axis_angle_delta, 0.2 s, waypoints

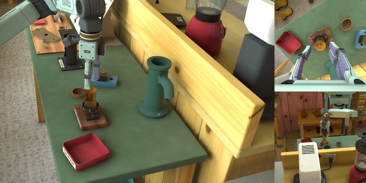R 638 -179 161, 0 0 -100, 37 93 0, 56. Camera 495 -1085 718, 27 79 -54, 96 -27 8

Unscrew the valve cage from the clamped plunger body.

position: 0.0 0.0 -2.5
